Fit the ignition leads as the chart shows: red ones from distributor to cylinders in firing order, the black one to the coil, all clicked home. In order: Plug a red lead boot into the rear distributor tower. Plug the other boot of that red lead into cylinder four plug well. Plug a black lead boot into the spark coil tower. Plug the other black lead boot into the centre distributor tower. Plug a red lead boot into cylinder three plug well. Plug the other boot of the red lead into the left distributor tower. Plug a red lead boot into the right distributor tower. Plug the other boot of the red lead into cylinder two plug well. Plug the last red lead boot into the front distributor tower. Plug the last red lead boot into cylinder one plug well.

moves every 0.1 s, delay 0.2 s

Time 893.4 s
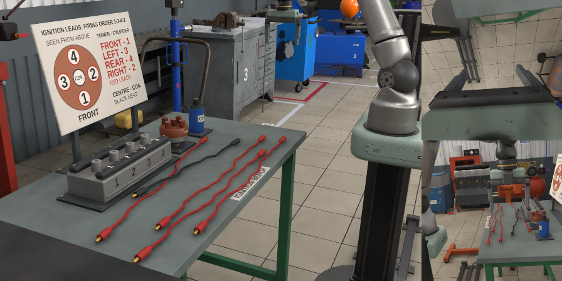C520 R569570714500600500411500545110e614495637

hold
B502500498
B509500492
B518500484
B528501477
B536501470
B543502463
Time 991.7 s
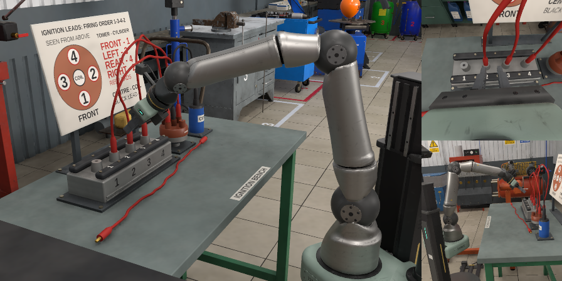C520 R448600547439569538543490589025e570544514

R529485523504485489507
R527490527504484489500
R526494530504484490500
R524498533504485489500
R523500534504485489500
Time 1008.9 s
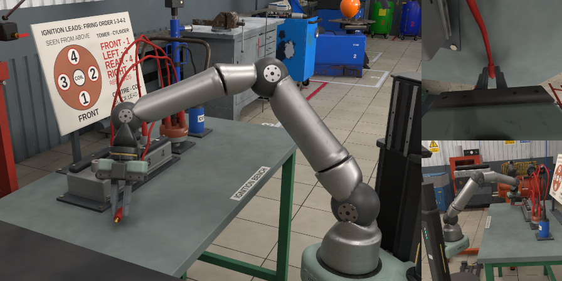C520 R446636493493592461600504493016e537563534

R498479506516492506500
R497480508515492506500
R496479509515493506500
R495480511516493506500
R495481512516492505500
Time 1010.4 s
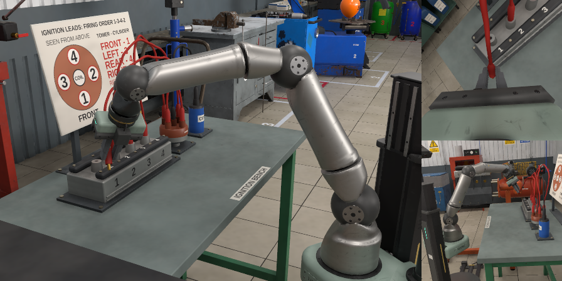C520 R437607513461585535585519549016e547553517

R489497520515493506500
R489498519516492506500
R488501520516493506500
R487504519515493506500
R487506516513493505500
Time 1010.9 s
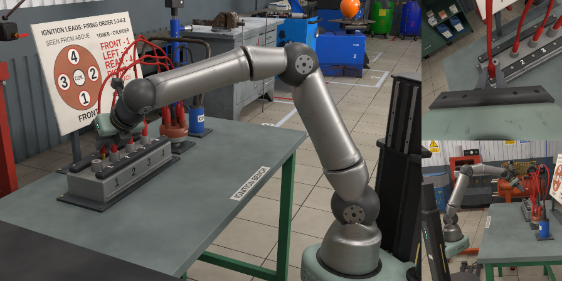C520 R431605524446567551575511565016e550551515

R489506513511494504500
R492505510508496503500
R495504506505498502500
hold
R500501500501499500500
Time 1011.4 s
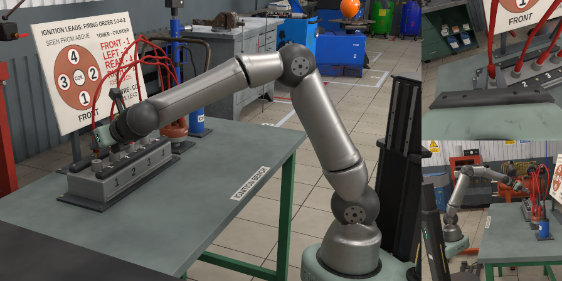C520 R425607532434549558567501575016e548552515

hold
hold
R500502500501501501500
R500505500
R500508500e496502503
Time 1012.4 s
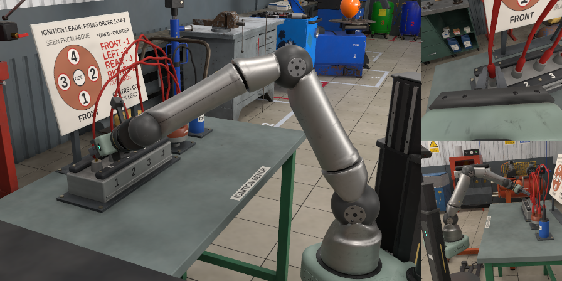C520 R425612533433545559566500575016e546553516

hold
hold
R499504501
R499499501
R500498501
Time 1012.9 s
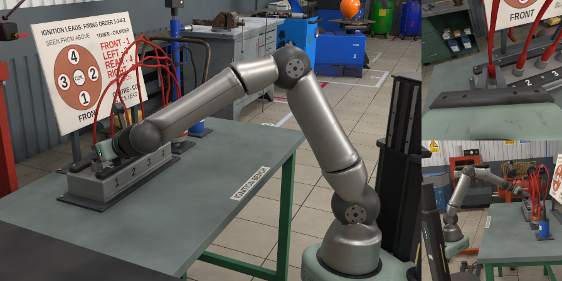C520 R425614533432543560566500575016e545553515

R500497500
hold
hold
R500497500500500500510
R500497500500500500509
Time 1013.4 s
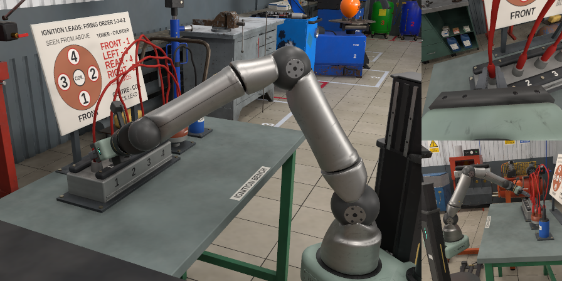C520 R424614533433546559566500575016e546553516

hold
hold
R503501498
R507499494
R513495488500500500505
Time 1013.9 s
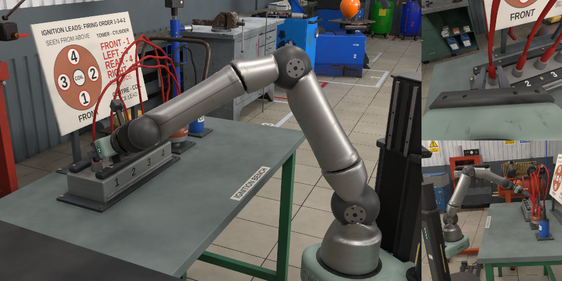C520 R424613533433546559566500575025e546553516

R521491480
R529486474500500500521
R533481470
R533479470500500500522
R530479473
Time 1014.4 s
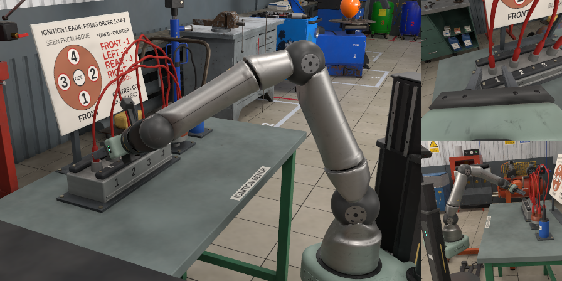C520 R434609524433546559566500575051e554549512

R523483479500501500508
R514489487
R507494493
hold
hold
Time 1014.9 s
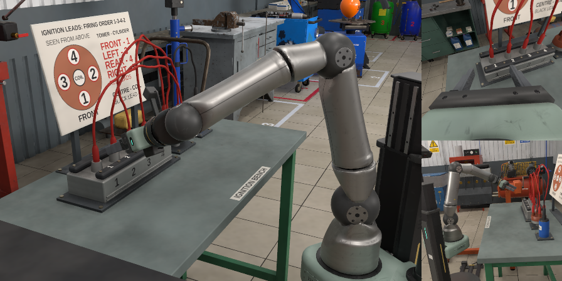C520 R448600512433545559567500575081e568544507

hold
hold
hold
hold
hold
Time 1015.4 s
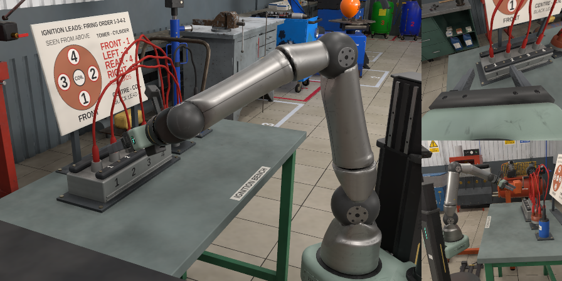C520 R449599511434545559567500575081e569544507

hold
hold
hold
hold
hold
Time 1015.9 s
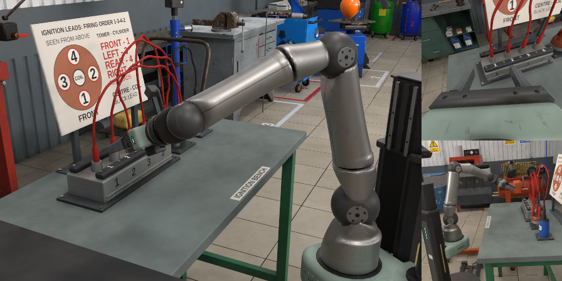C520 R449599511434545559567500575081e569544507

done
